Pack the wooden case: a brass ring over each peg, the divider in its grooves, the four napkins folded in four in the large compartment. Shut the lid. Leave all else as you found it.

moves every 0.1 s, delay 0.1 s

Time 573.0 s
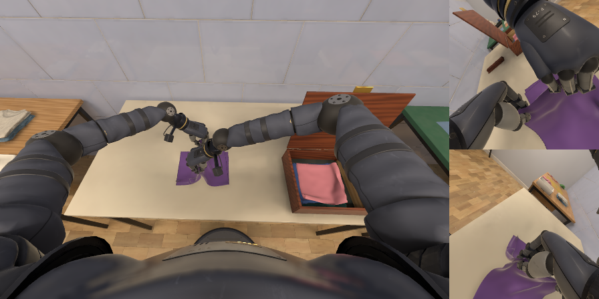C558 R474650321500600501400501496000t515539625i522552626m503550625r487547622l473549609e569565318 L472650354499600500400499496000t513463624i520449626m503448626r487453622l473451609e398577300 E500557

R506476493500497500500 L503476494500498500500
R507477491500497500500 L503477492499497500500
R508477490500497500500e511482500 L504477490500496500500
R509478487499496499500 L505477488500496500500
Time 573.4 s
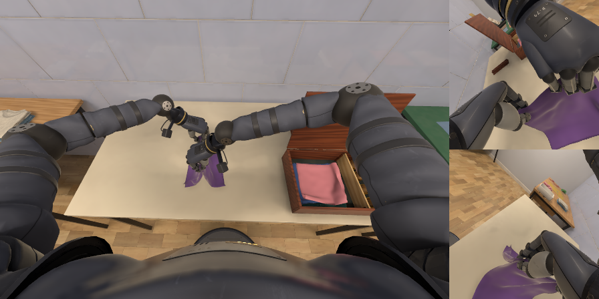C558 R476640318500600500400500492000t515540625i522552626m503550625r487547622l473549609e573560318 L473641351499600500400499492000t513462624i520449626m503448626r487453622l473451609e395573299 E500557

R511479486499496499500 L506478486500496500500
R511479486500495500500 L506478485500496500500
R512479486500495500500 L506479485500495500500
R512479485499495500500 L507479485500495500500
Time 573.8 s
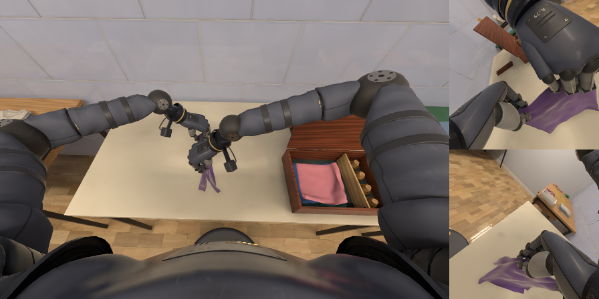C558 R481631313501600500401501486000t515540625i522552626m503550625r487547622l473549609e578553318 L476631345499600500401499486000t513462624i520449626m503448626r487453622l473451609e391567297 E500557

R512479485499495500500 L507479485499496500500e494486498
R511480486500496500500 L507478485499496500500
R511481487500496500500 L506480486500496500500
R509486490499497499500e507488497 L504486489500496500500
